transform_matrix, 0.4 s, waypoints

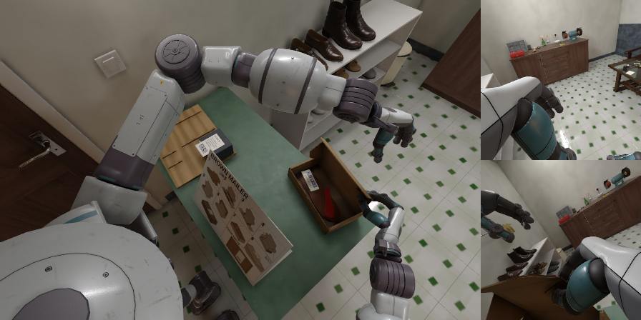R 764 -102 987, 25 88 -41, 97 -24 8, 5, tips 24 44 152, 29 68 152, 5 71 152. L 855 -50 1133, 2 -38 -92, -99 11 -7, 74, tips 22 -11 153, 30 -105 154, 6 -105 154. Base. Camera 306 -97 1735, 26 44 -86, 79 -61 -7
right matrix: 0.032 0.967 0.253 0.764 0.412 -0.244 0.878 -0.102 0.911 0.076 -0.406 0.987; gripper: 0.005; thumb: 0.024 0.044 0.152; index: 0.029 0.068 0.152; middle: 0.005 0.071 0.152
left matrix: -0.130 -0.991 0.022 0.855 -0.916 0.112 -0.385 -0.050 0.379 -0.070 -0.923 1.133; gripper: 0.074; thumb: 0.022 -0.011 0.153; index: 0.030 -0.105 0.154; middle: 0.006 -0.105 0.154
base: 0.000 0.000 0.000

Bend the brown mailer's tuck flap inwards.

right matrix: -0.109 0.960 0.258 0.754 0.446 -0.185 0.876 -0.107 0.888 0.211 -0.408 0.978; gripper: 0.008; thumb: 0.024 0.042 0.152; index: 0.029 0.071 0.152; middle: 0.006 0.076 0.152
left matrix: -0.130 -0.991 0.022 0.855 -0.916 0.112 -0.385 -0.051 0.379 -0.070 -0.923 1.133; thumb: 0.022 -0.010 0.153; index: 0.030 -0.106 0.154; middle: 0.006 -0.106 0.154
